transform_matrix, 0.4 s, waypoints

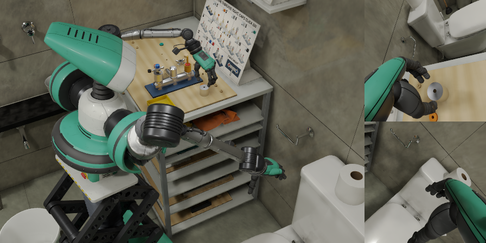R 361 -468 933, 0 0 -100, 100 0 0, 96, tips 15 -12 123, 21 106 124, 4 106 125, -13 107 122, -28 104 102. L 606 105 919, 0 0 -100, -22 98 0, 47, tips 15 -15 125, 24 -77 126, 6 -77 125, -10 -40 61, -22 -40 56. Base. Camera -407 -1041 2045, 45 59 -67, 77 -63 -4
right matrix: 0.001 1.000 0.000 0.361 1.000 -0.001 0.001 -0.468 0.001 0.000 -1.000 0.933; gripper: 0.096; thumb: 0.015 -0.012 0.123; index: 0.021 0.106 0.124; middle: 0.004 0.106 0.125; ring: -0.013 0.107 0.122; little: -0.028 0.104 0.102
left matrix: -0.976 -0.216 -0.004 0.606 -0.216 0.976 0.004 0.105 0.003 0.004 -1.000 0.919; gripper: 0.047; thumb: 0.015 -0.015 0.125; index: 0.024 -0.077 0.126; middle: 0.006 -0.077 0.125; ring: -0.010 -0.040 0.061; little: -0.022 -0.040 0.056
base: 0.000 0.000 0.000

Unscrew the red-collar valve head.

right matrix: 0.001 1.000 0.000 0.361 1.000 -0.001 0.000 -0.468 0.000 0.000 -1.000 0.933
left matrix: -0.998 -0.057 -0.003 0.615 -0.057 0.998 0.006 0.190 0.003 0.006 -1.000 1.007; thumb: 0.015 -0.016 0.125; index: 0.024 -0.078 0.126; ring: -0.010 -0.040 0.066; little: -0.021 -0.039 0.059
